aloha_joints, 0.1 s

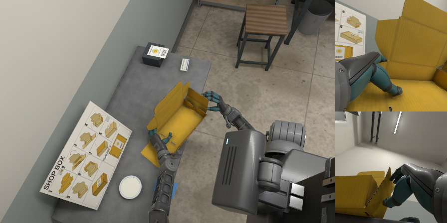R joints -16 1 42 83 156 -78 -115, 379 -465 864, 95 27 14, -8 -22 97, 60, tips 15 10 125, 21 86 126, 4 83 125, -13 84 122. L joints 69 0 -115 70 138 29 -2, 536 -261 826, 6 -83 -56, -91 19 -37, 68, tips 22 -7 125, 20 -90 126, 4 -92 125, -13 -92 122. Torso joints 314. Base. Camera 273 132 1973, 22 -40 -89, -94 -34 -8
[1.208, -0.009, -2.000, 1.213, 2.413, 0.500, -0.038, 0.71, 0.022, -0.007, 0.125, 0.020, -0.090, 0.126, 0.004, -0.092, 0.125, -0.013, -0.092, 0.122, -0.271, 0.019, 0.740, 1.443, 2.730, -1.356, -2.007, 0.62, 0.015, 0.010, 0.125, 0.021, 0.086, 0.126, 0.004, 0.083, 0.125, -0.013, 0.084, 0.122, 0.314, 0.000, 0.000, 0.000]

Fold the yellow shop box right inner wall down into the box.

[1.195, -0.015, -2.022, 1.216, 2.399, 0.511, -0.059, 0.85, 0.007, 0.001, 0.123, 0.022, -0.088, 0.126, 0.004, -0.090, 0.125, -0.013, -0.088, 0.122, -0.292, 0.107, 0.718, 1.458, 2.644, -1.374, -2.003, 0.62, 0.015, 0.010, 0.124, 0.021, 0.085, 0.126, 0.005, 0.083, 0.125, -0.013, 0.084, 0.122, 0.314, 0.000, 0.000, 0.000]
